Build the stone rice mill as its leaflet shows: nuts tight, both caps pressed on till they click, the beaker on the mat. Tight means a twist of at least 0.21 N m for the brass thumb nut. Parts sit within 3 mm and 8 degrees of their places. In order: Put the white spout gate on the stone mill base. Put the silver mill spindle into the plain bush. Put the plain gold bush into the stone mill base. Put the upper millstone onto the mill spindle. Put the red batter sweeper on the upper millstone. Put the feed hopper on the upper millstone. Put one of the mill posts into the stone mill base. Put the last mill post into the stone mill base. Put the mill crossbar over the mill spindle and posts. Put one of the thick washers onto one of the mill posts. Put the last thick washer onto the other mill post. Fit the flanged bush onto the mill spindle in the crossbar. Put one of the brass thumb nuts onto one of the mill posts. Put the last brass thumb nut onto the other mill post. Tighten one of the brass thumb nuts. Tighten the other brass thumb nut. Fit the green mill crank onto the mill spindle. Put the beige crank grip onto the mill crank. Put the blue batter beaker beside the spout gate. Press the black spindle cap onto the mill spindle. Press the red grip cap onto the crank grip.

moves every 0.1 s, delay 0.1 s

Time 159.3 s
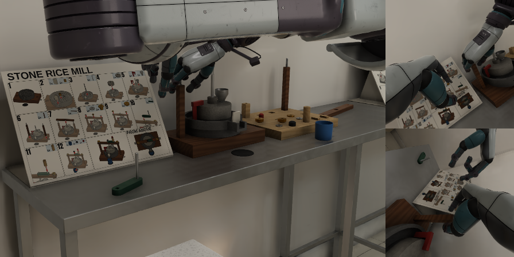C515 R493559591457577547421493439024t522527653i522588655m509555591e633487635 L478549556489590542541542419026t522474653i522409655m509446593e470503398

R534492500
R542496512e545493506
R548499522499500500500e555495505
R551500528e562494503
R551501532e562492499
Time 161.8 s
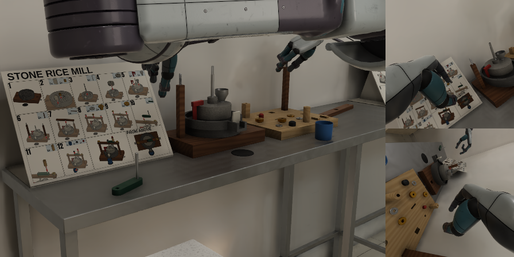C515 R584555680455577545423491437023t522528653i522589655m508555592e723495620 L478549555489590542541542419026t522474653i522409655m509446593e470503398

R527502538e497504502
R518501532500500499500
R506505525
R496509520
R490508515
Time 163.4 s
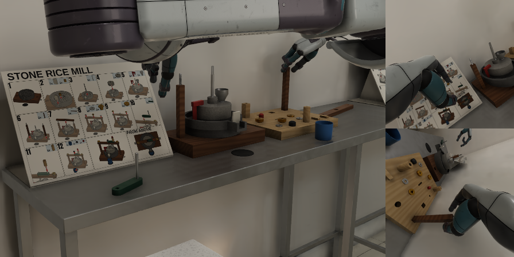C515 R591558705455577544423491437022t522529653i522587655m508555592e715498625 L478549555489590542541542419026t522474653i522409655m509446593e470502398

R496504504t499504500i500495500e494497503
Rt500504500i500495500
R499499501i500495500
Rt500504500i500495500
R500501500t500504500i501495500
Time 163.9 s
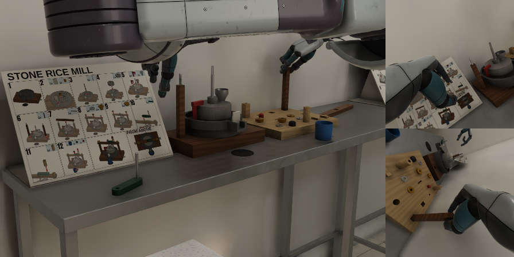C515 R589560706455578544424491436012t522535653i523580655m508555592e712497626 L478549555489590542541542419026t522474653i522409655m509446593e470502398

Rt500504500i501495500
Rt500504500i501495500
Rt499500500i500499500
Rt500506498i500494498m500500499
Rt501512497i502488496m501500496
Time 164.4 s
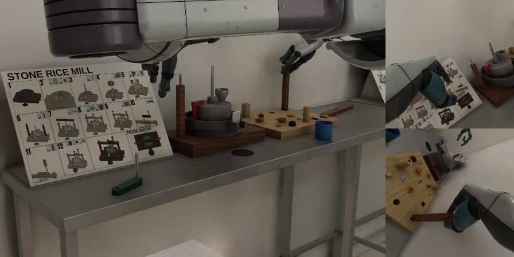C515 R589560706454578544424491436007t521538654i524576655m508555593e712497626 L478549555489590542541542419026t522474653i522409655m509446593e470503398

Rt502517495i503484495
Rm500500496
Ri502484495m500500496
Rm500500496
Rm500500496
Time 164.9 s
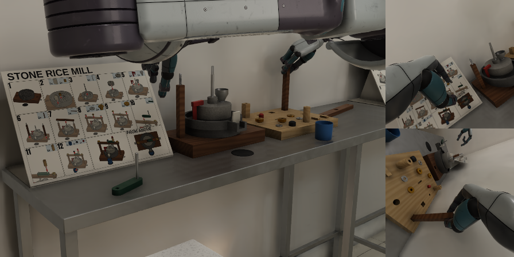C515 R589560706454578544424491436004t522540653i524574655m509555587e712497626 L478549555489590542541542419026t522474653i522409655m509446593e470503398

Rm500500496
R500494500
R500483500t502516495m500500496
R499471498
R497464494
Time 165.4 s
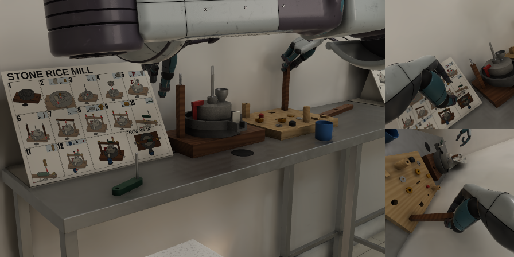C515 R589556706454578544424491436004t522540653i524574655m509555581e712497626 L478549556489590542541542419026t522474653i522409655m509446593e470503398

R491467486m500501498e504488498
R482478475e506489496
R474489464e505492497
R470495458e503494498
R468498454500500501500e503494498
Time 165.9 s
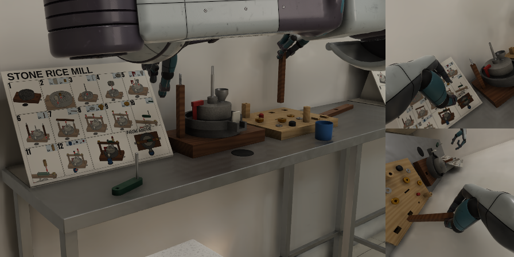C515 R581544695455577544423491436005t522540653i524574655m509556579e714492625 L478549555489590542541542419026t522474653i522409655m509446593e470503398

R467498453e498493501
R468499453e496492502
R468499454500500500500e493492503
R468498454e490488503
R467499453e487488505
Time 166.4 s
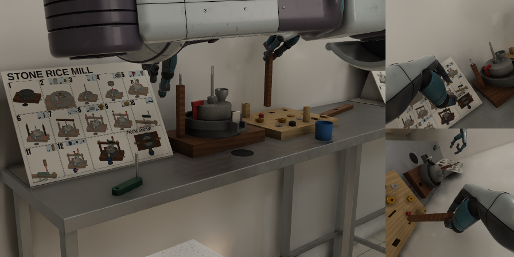C515 R566544672455577545423491437005t522540653i524574655m509556579e713488625 L478549555489590542541542419026t522474653i522409655m509446593e470503398

R467498453e483485506
R468499453499500500500e481481506
R468498454e477475506
R469499455
R471498459500500501500
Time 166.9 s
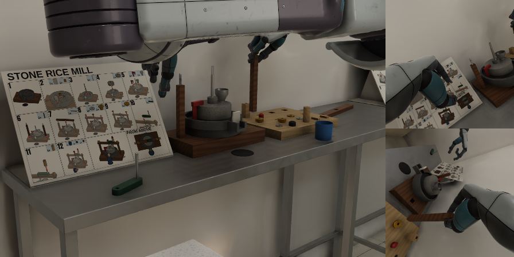C515 R550543648455577545423491437005t522540653i524574655m509556579e704479628 L478549555489590542541542419026t522474653i522409655m509446593e470503398

R475498464e478487505
R481500472e482493504
R487503479500500500500e485499504
R492507488e489499503
R496511494
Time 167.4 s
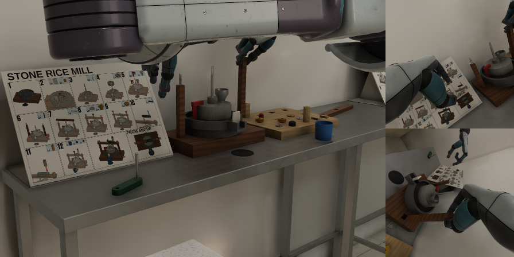C515 R540544633455577545422491438005t522540653i524574655m509556579e693472630 L478549555489590542541542419026t522474653i522409655m509446593e470503398

R499513499
R500509500
R500504500
R500502500
R500502500
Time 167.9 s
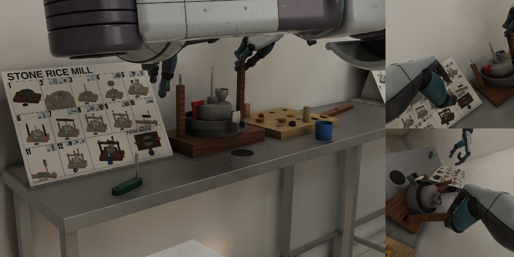C515 R539548633455577545423491437005t522540653i524574655m509556579e691473631 L478549556489590542541542419026t522474653i522409655m509446593e470503398

hold
R500501500
hold
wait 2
R501501500
R501502500500501500500
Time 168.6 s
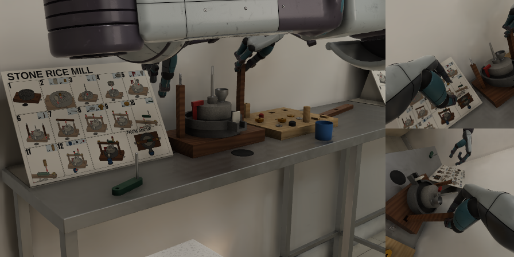C515 R539548633455577545423491437005t522540653i524574655m509556579e691474631 L478549555489590542541542419026t522474653i522409655m509446593e470503398

R502504500
R501505500
R501506500
R500505500
R500504500
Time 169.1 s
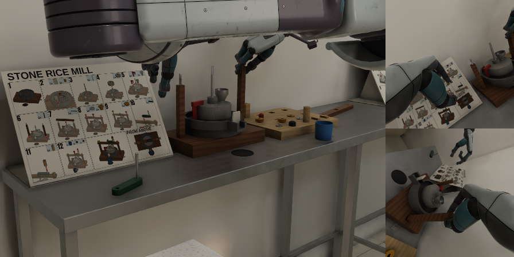C515 R540551633455577545422491438005t522540653i524574655m509556579e691475631 L478549555489590542541542419026t522474653i522409655m509446593e470503398

R500503500
R500504500
R500505500
R500506500
R500506500
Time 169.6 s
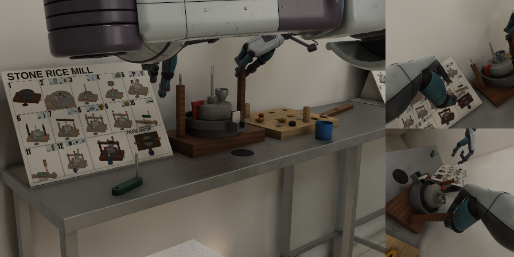C515 R540553633455577545422491438005t522540653i524574655m509556579e691476632 L478549555489590542541542419026t522474653i522409655m509446593e470503398

R500506500
R500506500
R500506500
R500505500
R500505500
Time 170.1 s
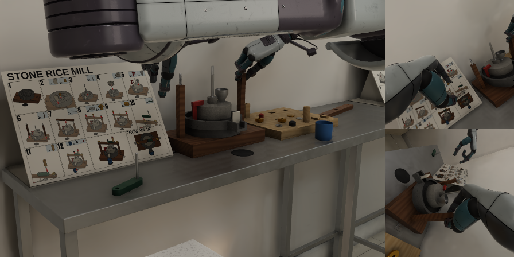C515 R540556633455577545422491438005t522540653i524574655m509556579e691478632 L478549555489590542541542419026t522474653i522409655m509446593e470503398

R500506500
R500507500
R500507500
R500506500
R500505500
